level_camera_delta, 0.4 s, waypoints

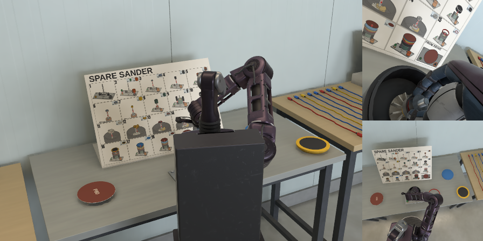R 45 800 1545, 0 100 0, 17 0 99, 19, tips 13 23 104, 20 53 105, 5 56 105, -8 36 47, -18 35 43. Base. Camera 952, -1 42 91, 100 4 0

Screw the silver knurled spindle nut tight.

R501499500500456500507t499495500i500504500m500504500r500500499l500499500 B500500500
